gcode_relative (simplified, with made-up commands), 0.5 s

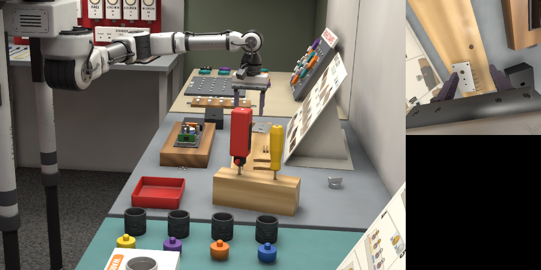R 716 345 945, 0 1 -100, -99 12 0, 67. Base. Camera 719 -1506 1405, -8 96 -28, 100 9 2

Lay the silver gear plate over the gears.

G91 G1 X35.7 Y37.8 Z-34.2 A0.1 B0.1 C-1.6 S66.9
